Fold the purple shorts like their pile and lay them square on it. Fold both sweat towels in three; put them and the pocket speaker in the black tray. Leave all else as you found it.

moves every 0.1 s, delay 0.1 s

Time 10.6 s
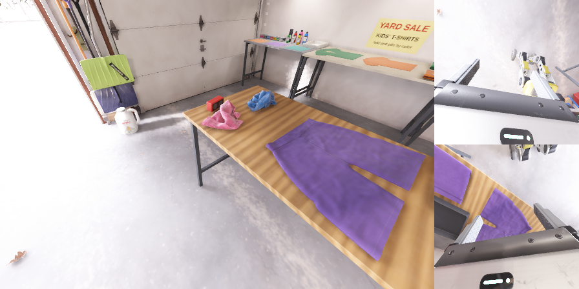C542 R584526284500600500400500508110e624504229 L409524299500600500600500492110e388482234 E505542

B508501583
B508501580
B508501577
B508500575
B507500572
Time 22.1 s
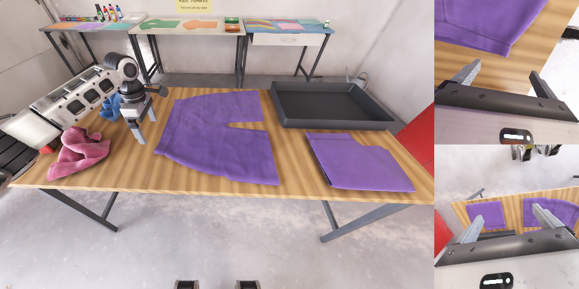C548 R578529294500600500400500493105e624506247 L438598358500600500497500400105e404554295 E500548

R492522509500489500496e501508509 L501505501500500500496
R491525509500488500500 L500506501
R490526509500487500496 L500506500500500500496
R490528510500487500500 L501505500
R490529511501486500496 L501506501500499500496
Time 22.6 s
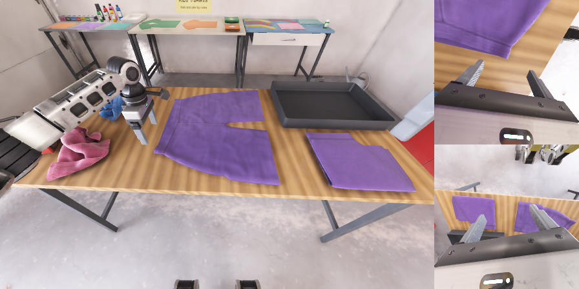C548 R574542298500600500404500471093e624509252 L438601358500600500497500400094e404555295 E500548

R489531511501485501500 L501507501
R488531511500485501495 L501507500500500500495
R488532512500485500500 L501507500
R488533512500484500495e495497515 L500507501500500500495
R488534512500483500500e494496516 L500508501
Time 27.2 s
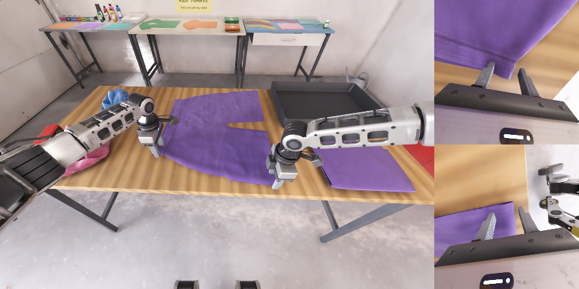C548 R547627326500600500497500400049e600533295 L439627360500600500497500400052e410564294 E500548

R499504500 L500504500
R500505500 L500505500
R501505500 L500505500
R501505500 L500506500
R500500500 L500500500
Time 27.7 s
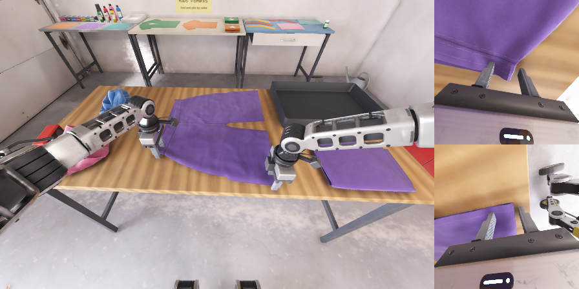C548 R547629326500600500497500400049e599534296 L439629360500600500497500400051e411564294 E500548

hold
hold
hold
L500501500
hold
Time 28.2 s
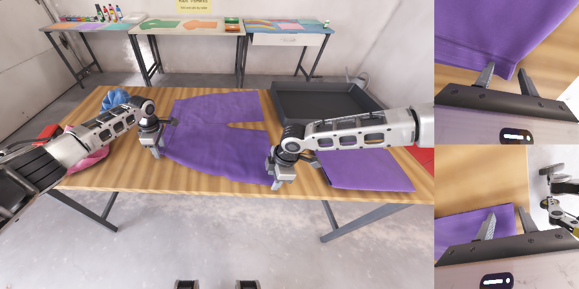C548 R547629326500600500497500400049e599534296 L439628360500600500497500400052e411564294 E500548

hold
R500502500 L500502500
L500504500
R500502500 L500505499
R500503500 L500505499
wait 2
L500505499
R501503500499500500494 L500505499499500499492
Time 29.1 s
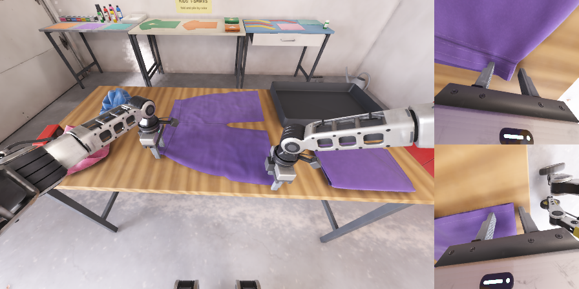C548 R547629326500600501497501400049e599534296 L439629360500600501497501400051e410565294 E500548

hold
hold
hold
R500503499499500500494 L499505498498500501494
hold
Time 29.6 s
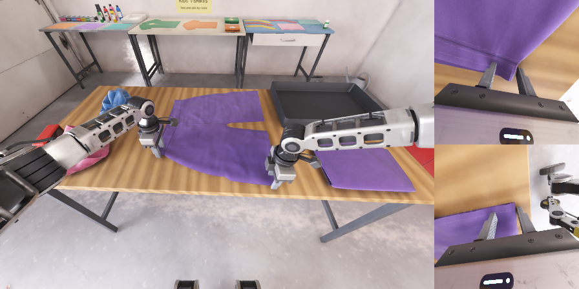C548 R547629327500600501497501400043e599534296 L439629360501600501498502400043e410565294 E500548

R500504498499500500493 L499505498499500500493
hold
R501503498499500500493 L499505498498500500494
hold
R501503499499500500494 L499505498498500501493
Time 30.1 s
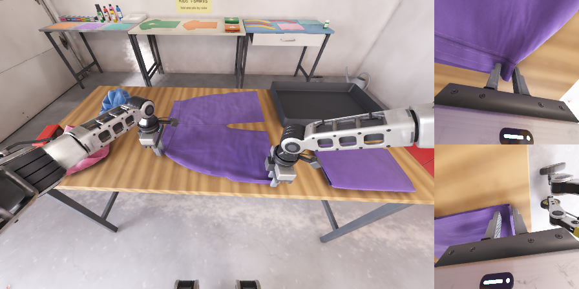C548 R547629326500600501497501400025e599534296 L439629360501600502497502400025e410565294 E500548

hold
R501504499499500500493 L499506497499500500493
hold
R501504499499500500495 L499505497498500500496
R501503499
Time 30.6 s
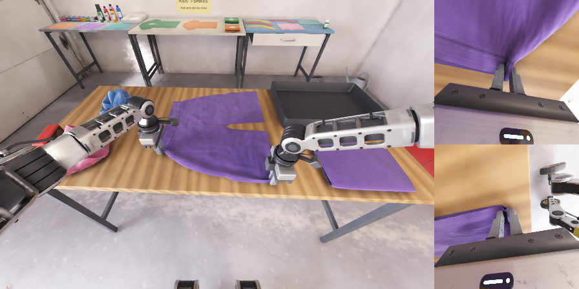C548 R547629327499600501497501400013e599534296 L439629360501600502497502400012e410565294 E500548

L499506498498500501495
R501504499 L499505498499500501495
hold
R501503499
hold
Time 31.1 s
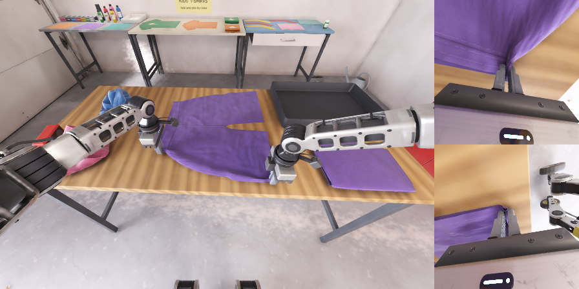C548 R547629326499600501497501400008e599534296 L439629360500600501497501400008e410565294 E500548

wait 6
R501504499
hold
hold
R501503499
hold
hold
hold
L499504498
hold
R501504499 L499505498
hold
hold
R501503499
hold
hold
hold
hold
R501504499
hold
hold
L499506498
R501503499
L499505498
hold
hold
R501504499
hold
hold
hold
R501503499
hold
hold
hold
R501504499
hold
hold
hold
hold
hold
R501503499
hold
hold
hold
hold
hold
R500499498499500499500 L499502496
R500495496 L499500494498500500500
R500490495499501499495 L499497493
R500487495 L499494492
R500485494499500500500 L499491491499499501500
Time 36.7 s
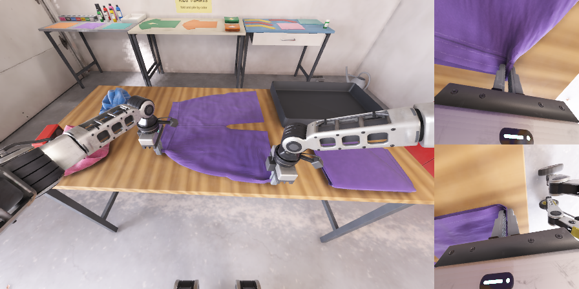C548 R547627325500600500497500400003e600533295 L439628358501600500497500400008e409565293 E500548

R500484492 L499490490
R500483490 L499490488499500500500
R500482488 L499490486
R500481486 L499489484
R500480484 L499489481
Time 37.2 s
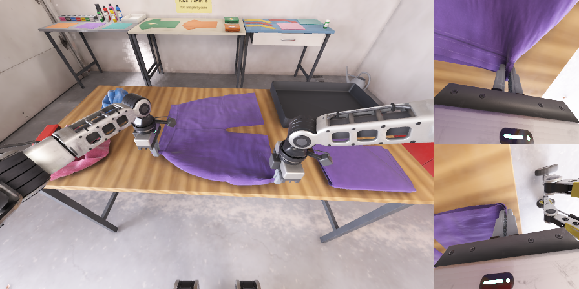C548 R547618320500600500497500400003e604529292 L439623352500600499497499400008e404564290 E500548

R500479482e507488492 L499488479
R499478482 L499488478
R499478481 L499488477
R500478481 L499488476
R500478482 L499488476
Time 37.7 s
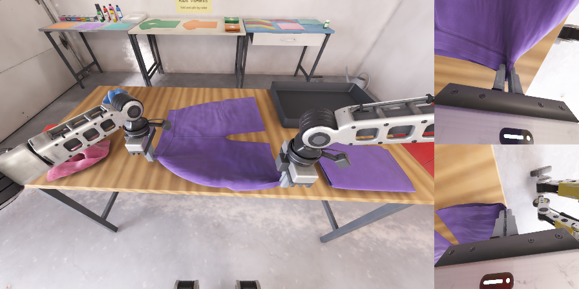C548 R547607311500600500497500400003e608523287 L439617341500600499497499400008e396563284 E500548

R500477483 L499488476
R500477485 L499488477
R500478486 L499488478
R499479487 L499489479
R499479488e503488493 L499490479
